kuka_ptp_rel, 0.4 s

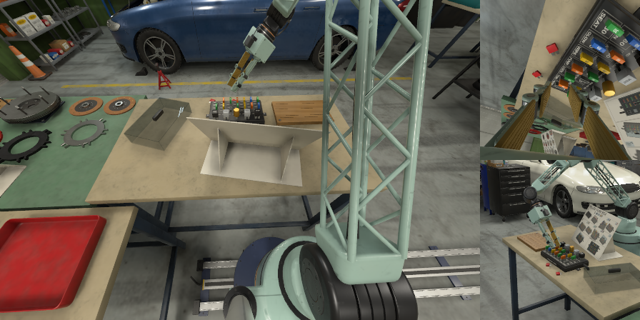R joints 0 42 84 39 70 -130, 848 205 137, -16 59 -79, -94 -34 -6, 42. Torso joints 24. Camera 52 207 583, 58 -3 -82, -4 -100 0

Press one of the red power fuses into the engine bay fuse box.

PTP_REL {A1 -2.67, A2 4.33, A3 -9.85, A4 -10.43, A5 5.02, A6 -2.79}
